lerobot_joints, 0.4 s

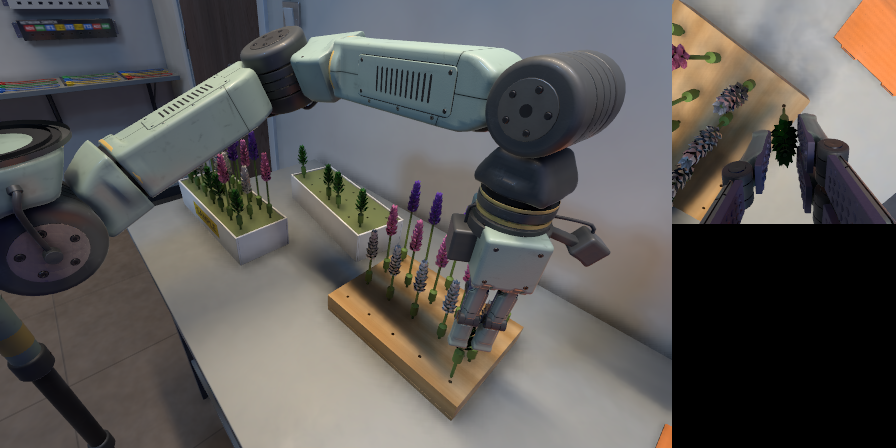R joints -9 111 83 99 68 93 -43, 580 -344 152, 0 0 -100, -76 -65 0, 20. Torso joints 612. Base. Camera 297 -447 461, 51 64 -56, 79 -61 2
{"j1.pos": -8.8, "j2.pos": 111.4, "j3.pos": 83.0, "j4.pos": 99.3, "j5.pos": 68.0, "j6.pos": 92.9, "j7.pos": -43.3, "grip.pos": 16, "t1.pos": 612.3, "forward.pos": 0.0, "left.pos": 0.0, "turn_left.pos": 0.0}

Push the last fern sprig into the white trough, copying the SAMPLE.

{"j1.pos": -17.3, "j2.pos": 113.9, "j3.pos": 75.9, "j4.pos": 102.8, "j5.pos": 63.5, "j6.pos": 97.4, "j7.pos": -38.1, "grip.pos": 13, "t1.pos": 612.2, "forward.pos": 0.0, "left.pos": 0.0, "turn_left.pos": 0.0}
